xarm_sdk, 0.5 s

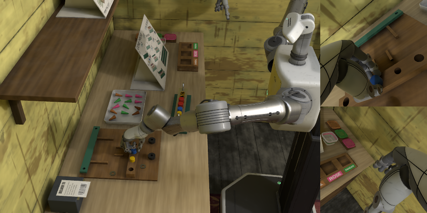R 347 -610 332, 0 0 -100, 42 -91 0, 104, tips 9 -10 133, 25 112 135, 7 113 135, -11 113 131. L 708 234 53, 0 0 -100, -100 -8 0, 17, tips 16 -33 134, 26 -65 136, 7 -67 135, -11 -43 67. Base. Camera 447 1370 1189, 10 -78 -61, -99 -12 0
right.set_servo_cartesian([346.9, -609.7, 331.5, 180.0, -0.1, 24.9])
right.set_gripper_position(850)
right.move_thumb(8.8, -9.9, 133.1)
right.move_index(24.9, 112.2, 134.9)
right.move_middle(6.5, 112.7, 135.3)
right.move_ring(-11.4, 113.1, 131.3)
left.set_servo_cartesian([708.1, 233.9, 52.9, 180.0, 0.0, -85.5])
left.set_gripper_position(143)
left.move_thumb(15.6, -32.6, 133.9)
left.move_index(25.8, -65.2, 136.1)
left.move_middle(6.8, -67.2, 135.0)
left.move_ring(-10.6, -43.3, 67.3)
base.move(0.0, 0.0, 0.0)

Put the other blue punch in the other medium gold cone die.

right.set_servo_cartesian([346.9, -609.4, 331.8, 180.0, -0.1, 24.9])
left.set_servo_cartesian([700.5, 217.9, 132.6, 180.0, 0.0, -85.5])
left.set_gripper_position(20)
left.move_thumb(16.6, -44.4, 130.8)
left.move_index(24.1, -56.8, 132.9)
left.move_middle(6.8, -62.2, 133.0)
left.move_ring(-10.6, -44.6, 61.4)
base.move(0.1, -0.1, 0.0)
